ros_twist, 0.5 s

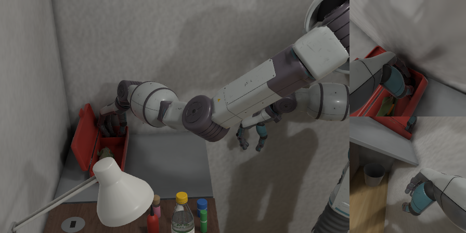R 396 -167 -25, 0 0 -100, 100 9 0, 32, tips 21 32 153, 30 84 155, 6 84 154. L 884 85 39, 1 1 -100, -100 4 -1, 29, tips 22 -34 153, 30 -83 155, 7 -84 155. Base. Camera -228 1469 1043, 45 -76 -47, -87 -50 -4

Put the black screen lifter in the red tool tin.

right_twist: {linear: {x: 0.000, y: 0.000, z: 0.000}, angular: {x: 0.00, y: 0.00, z: 0.00}}
right_gripper: {position: 0.032}
right_thumb: {thumb_x: 0.000, thumb_y: 0.000, thumb_z: 0.000}
right_index: {index_x: 0.000, index_y: 0.000, index_z: 0.000}
right_middle: {middle_x: 0.000, middle_y: 0.000, middle_z: 0.000}
left_twist: {linear: {x: -0.003, y: 0.003, z: 0.089}, angular: {x: 0.00, y: -0.01, z: 0.02}}
left_gripper: {position: 0.029}
left_thumb: {thumb_x: 0.000, thumb_y: 0.000, thumb_z: 0.000}
left_index: {index_x: 0.000, index_y: 0.000, index_z: 0.000}
left_middle: {middle_x: -0.001, middle_y: 0.008, middle_z: -0.002}
cmd_vel: {linear: {x: 0.000, y: 0.000}, angular: {z: 0.000}}
